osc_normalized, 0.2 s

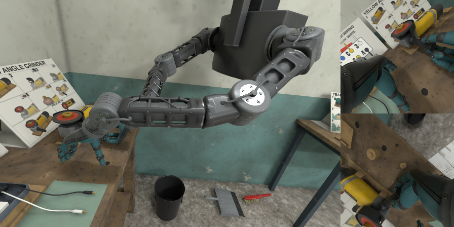R 666 -26 59, 89 -44 -12, -18 -9 -98, 22, tips 15 26 125, 24 61 126, 6 64 125, -10 40 66. L 721 113 53, 0 1 -100, -78 62 1, 96, tips 15 12 123, 21 -106 124, 4 -106 125, -13 -107 122. Base. Camera 679 575 427, -43 -80 -43, -90 43 10

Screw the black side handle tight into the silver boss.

[-0.002, 0.004, -0.007, 0.367, -0.183, -0.053, 0.93, 0.011, 0.115, -0.044, -0.007, -0.044, -0.016, -0.006, -0.064, -0.022, 0.000, 0.000, -0.020, 0.000, 0.000, 0.000, 0.000, 0.000, 0.000, -1.00, 0.000, 0.000, 0.000, 0.000, 0.000, 0.000, 0.000, 0.000, 0.000, 0.000, 0.000, 0.000, 0.000, 0.000, 0.000]
